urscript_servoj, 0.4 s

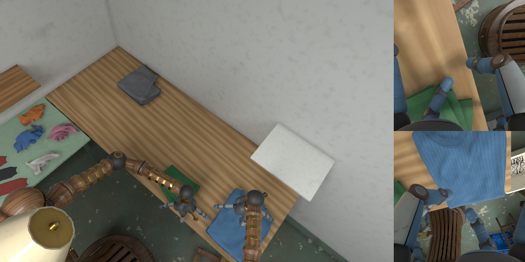R joints 55 97 -95 87 -83 85 1, 748 -407 1077, 0 0 -100, -87 -50 0, 39, tips 0 -30 179, 146 0 157, 0 30 178, -145 0 158. L joints 10 64 -90 86 -107 85 -75, 584 -145 831, -15 -9 -99, -86 -49 17, 42, tips 0 30 179, 144 0 160, 0 -31 179, -146 0 158. Torso joints 362. Base. Camera 295 -377 2520, 40 29 -87, 66 -75 6
servoj([0.9629, 1.7006, -1.6627, 1.5175, -1.4405, 1.4838, 0.0198]) # right
rq_move(204) # right
set_thumb([0.000, -0.030, 0.179]) # right
set_index([0.146, 0.000, 0.157]) # right
set_middle([0.000, 0.030, 0.178]) # right
set_ring([-0.145, 0.000, 0.158]) # right
servoj([0.1810, 1.1194, -1.5712, 1.4983, -1.8614, 1.4854, -1.3093]) # left
rq_move(200) # left
set_thumb([0.000, 0.030, 0.179]) # left
set_index([0.144, 0.000, 0.160]) # left
set_middle([0.000, -0.031, 0.179]) # left
set_ring([-0.146, 0.000, 0.158]) # left
set_torso([0.362])
set_base([0.000, 0.000, 0.0000])

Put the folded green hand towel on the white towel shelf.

servoj([0.9629, 1.6996, -1.6637, 1.5178, -1.4416, 1.4828, 0.0200]) # right
rq_move(203) # right
set_index([0.145, 0.000, 0.158]) # right
set_middle([0.000, 0.030, 0.179]) # right
set_ring([-0.146, 0.000, 0.158]) # right
servoj([0.1799, 1.1360, -1.5692, 1.5194, -1.8694, 1.5020, -1.2963]) # left
set_index([0.146, 0.000, 0.157]) # left
set_middle([0.001, -0.032, 0.179]) # left
set_base([0.000, 0.000, 0.0001])
